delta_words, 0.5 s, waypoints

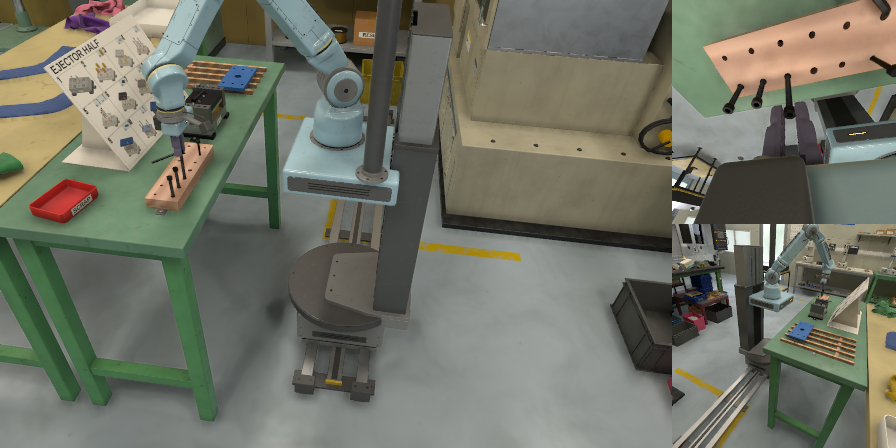R -365 658 1079, 0 100 0, 13 0 99, 11. Base. Camera 1597, 3 63 78, 100 -4 0

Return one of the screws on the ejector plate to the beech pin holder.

R down 13 close 5 B500500500
